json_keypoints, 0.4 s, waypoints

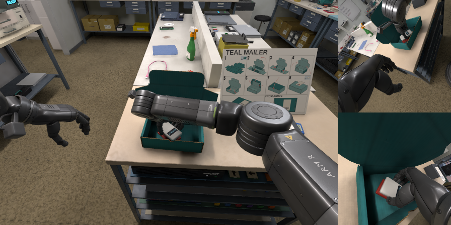R 531 34 45, 0 0 -100, 72 -69 0, 51, tips 16 13 124, 21 78 125, 4 79 125, -12 80 122, -28 74 109. L 387 312 152, 0 0 -100, -77 64 0, 48, tips 15 -15 124, 21 -78 125, 4 -78 125, -12 -79 122, -27 -81 109. Base. Head 3 42. Camera 83 8 550, 73 4 -68, 5 -100 0
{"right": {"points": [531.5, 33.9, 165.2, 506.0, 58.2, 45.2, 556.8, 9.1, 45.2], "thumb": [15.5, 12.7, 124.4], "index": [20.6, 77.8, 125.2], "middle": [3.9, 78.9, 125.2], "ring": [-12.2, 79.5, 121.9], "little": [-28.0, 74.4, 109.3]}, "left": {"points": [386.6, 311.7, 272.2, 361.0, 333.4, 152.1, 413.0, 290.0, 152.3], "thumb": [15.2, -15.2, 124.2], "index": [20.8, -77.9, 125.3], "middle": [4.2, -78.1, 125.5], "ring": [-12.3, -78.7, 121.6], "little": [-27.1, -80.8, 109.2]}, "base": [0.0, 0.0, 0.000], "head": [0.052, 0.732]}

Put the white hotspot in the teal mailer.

{"right": {"points": [530.7, 33.6, 148.9, 510.8, 52.7, 28.9, 550.8, 14.0, 29.0], "thumb": [16.7, 35.8, 120.4], "index": [20.9, 63.6, 123.5], "middle": [4.1, 72.9, 124.2], "ring": [-12.5, 76.3, 120.9], "little": [-27.9, 74.3, 109.3]}, "left": {"points": [386.3, 311.6, 272.3, 360.9, 333.4, 152.2, 412.7, 290.2, 152.4], "thumb": [15.3, -14.8, 123.8], "index": [21.2, -77.7, 125.2], "middle": [4.2, -78.7, 125.3], "ring": [-12.3, -78.8, 122.0], "little": [-26.9, -80.3, 109.1]}, "base": [0.0, 0.1, 0.000]}
